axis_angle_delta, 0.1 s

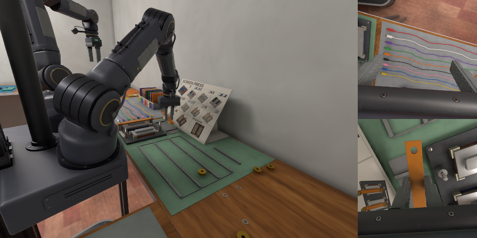R 520 35 86, 0 0 -100, -90 43 0, 21. L 321 482 365, 0 0 -100, 0 100 0, 110. Base. Camera -60 -624 408, 66 66 -35, 72 -69 4

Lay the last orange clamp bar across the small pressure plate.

right position: -4.2 -1.3 0.7; rotation: 0.02 0.02 -1.00 17.5; gripper: 1.6
left position: 0.0 0.0 0.0; rotation: 0.66 -0.75 0.01 0.1
base: 0.0 0.0 0.0
